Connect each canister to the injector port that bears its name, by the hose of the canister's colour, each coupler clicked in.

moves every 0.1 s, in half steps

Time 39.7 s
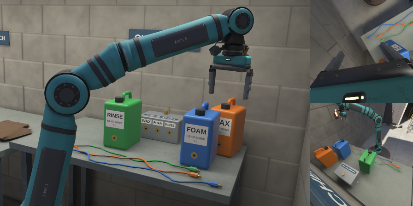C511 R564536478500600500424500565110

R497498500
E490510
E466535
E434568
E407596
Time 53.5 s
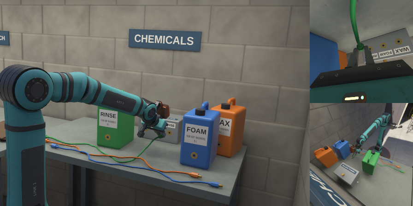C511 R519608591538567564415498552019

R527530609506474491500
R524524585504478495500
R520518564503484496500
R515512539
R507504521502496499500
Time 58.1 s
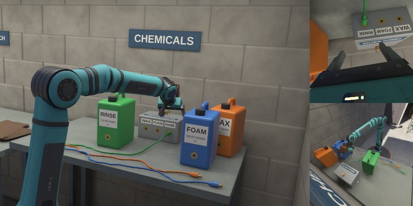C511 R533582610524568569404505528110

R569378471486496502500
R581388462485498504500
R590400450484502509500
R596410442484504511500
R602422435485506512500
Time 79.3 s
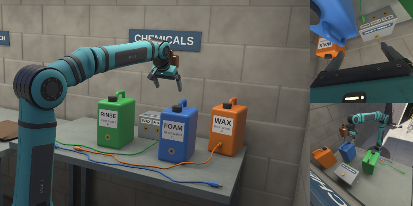C511 R520550591529579554413499548110

R397586532506494490500
R415606524503492494500
R440624514504492498500
R458634506501490502500
R477640498501490502500
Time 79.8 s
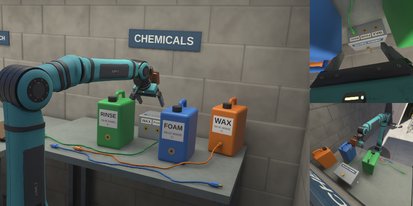C511 R503574597530576558410502544110

R488642495499490503500
R498642492499492503500
R503638492499492503500
R509624490499494503500
R511606491
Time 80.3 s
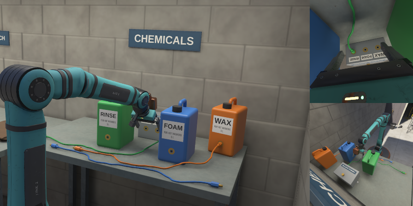C511 R502604596525577559407501538110

R514582492501498502500
R512560493
R507534495
R503512497
hold
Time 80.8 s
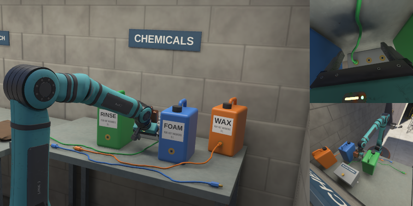C511 R504617595524577560407500537110

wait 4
R501496497
hold
hold
hold
R510498494
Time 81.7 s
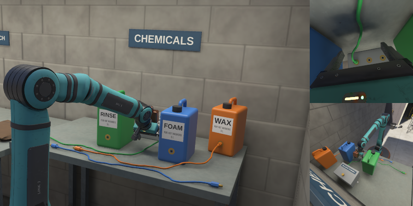C511 R504617595524577560407500537110

R520498490
R532500487
R535498486
R539498484
R546498481
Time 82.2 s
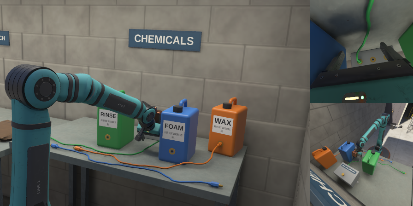C511 R509617593524577560407500538107

R553498476
R557498475
R552496474500498500500
R550494475
R546492479
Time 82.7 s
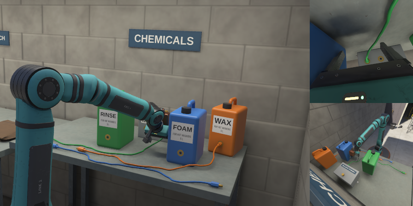C511 R519618589524577559407500538107

R543492478
R539492480
R537492480
R536494483
R533494485
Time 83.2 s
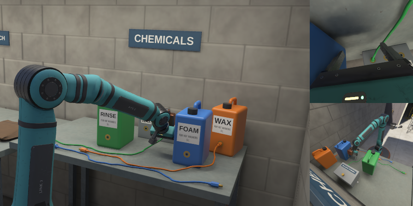C511 R525618587524577559408500538107

R524492486
R515494489
R489494500
R468496511
R466496512
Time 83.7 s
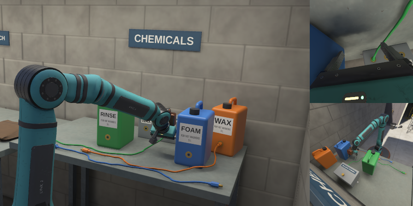C511 R524617587524577560408500538110

R475498508
hold
hold
hold
R499496498
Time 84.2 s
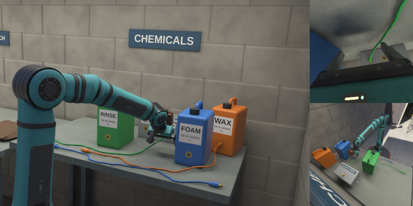C511 R522617588524577560407500538110

hold
R497488493500506500460
R492474480502514499460
R483456459500528500460
R475444432498542501466
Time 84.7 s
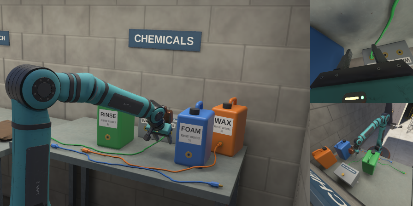C511 R520613584530577557412500547049

R466444408495554503500
R460450387493560504500
R463460373493564507500
R469470364492564509500
R488480362493564507500
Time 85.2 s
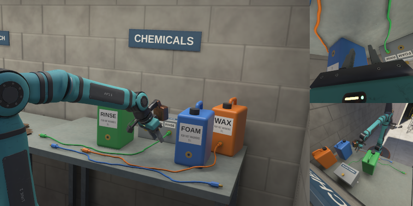C511 R513604558547581536441499581040

R512486361495562503500
R541492366499560497500
R564496373502556492500
R583498383502552486500
R597502393502548482500
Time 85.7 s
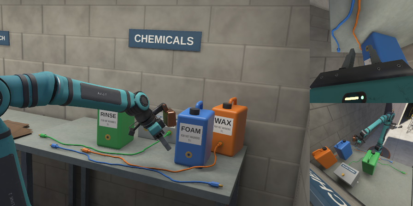C511 R524602531561578513480499598040

R605504400501544480500
R610510405499542480500
R610516411498542478500
R610526415497544480500
R601534424498542480500
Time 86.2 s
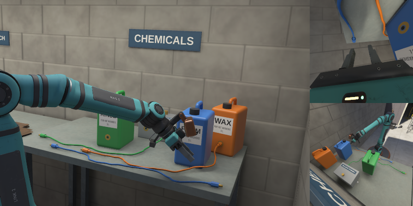C511 R548606512573568492512500599040

R587542439497540484500
R566544454496532488500
R547544470496526493500
R528534482497516495500
hold
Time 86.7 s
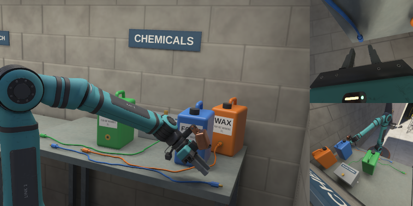C511 R560615504574562475532500595040

R503506497499504498500
R499498498500502500500
hold
hold
R509510497
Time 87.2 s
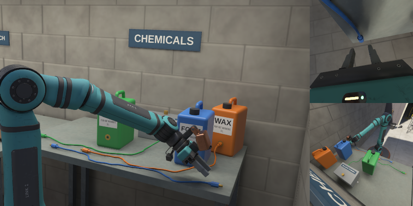C511 R560615503574562474533500594040

R521524493
R530540490
R532546489
R525542492
R515536495500502500500
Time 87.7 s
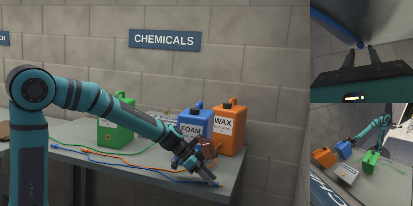C511 R567624502574562474533500594040

R506520498
R499508498
hold
R497498499500500500460
hold
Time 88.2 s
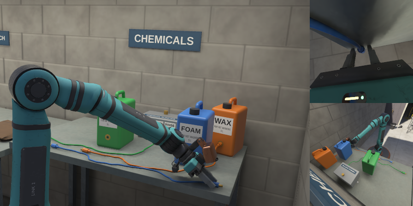C511 R567626501574562474534500594025

hold
hold
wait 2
R499476504500492500500
R500454513500482500500
R494430525501466504500
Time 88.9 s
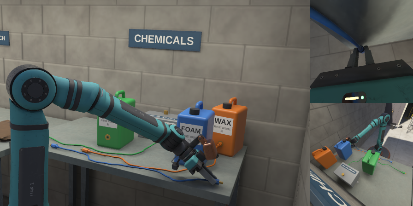C511 R567622503575563478528501596019

R488420535502452506500
R477428541502444508500
R471442542502440510500
R467458541501442510500
R464468540500442510500
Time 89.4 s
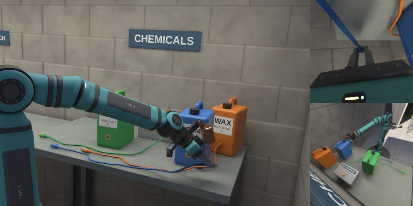C511 R562609512573568509487501599019

R462476539501444508500
R459482537501444506500
R457488536501446504500
R454494533500444500500
R453500531501444498500
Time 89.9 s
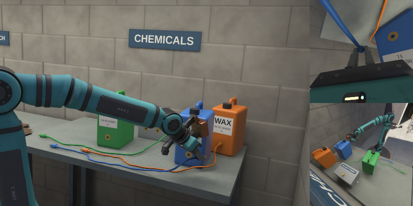C511 R554607519561570537448500585019

R451504530505444496500
R451510530506444494500
R449514528509444492500
R454518531511444491500
R461520532510446493500
